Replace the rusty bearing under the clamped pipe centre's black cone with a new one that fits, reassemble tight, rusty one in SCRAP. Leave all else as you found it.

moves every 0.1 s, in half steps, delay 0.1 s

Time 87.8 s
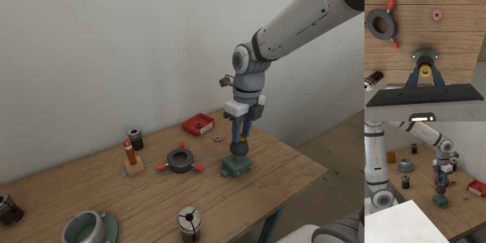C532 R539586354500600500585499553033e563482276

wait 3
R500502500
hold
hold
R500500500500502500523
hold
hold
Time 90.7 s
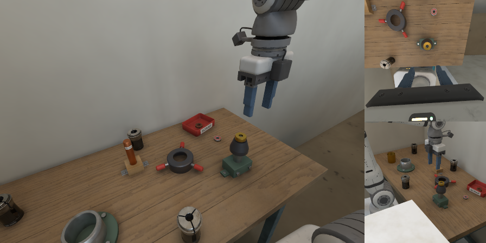C532 R542556342500600500585500552056e570485254

done
